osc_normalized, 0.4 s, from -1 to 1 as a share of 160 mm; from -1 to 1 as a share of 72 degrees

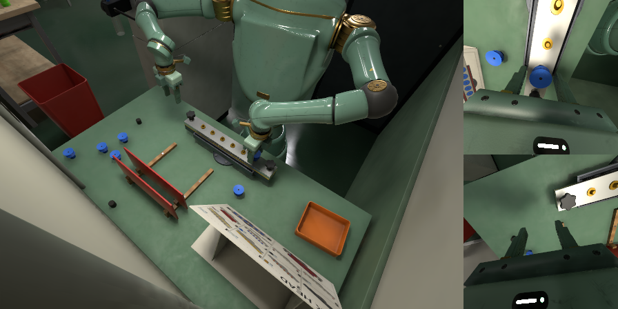R 372 -305 1030, 1 0 -100, 22 98 0, 56. L 422 97 961, 0 0 -100, -99 17 0, 56. Base. Camera 910 245 1657, -52 -26 -81, -48 88 2

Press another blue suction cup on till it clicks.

[0.000, 0.000, 0.000, 0.000, 0.000, 0.000, -0.02, 0.061, 0.003, 0.299, 0.000, 0.000, 0.000, -0.01, 0.000, 0.000, 0.000]
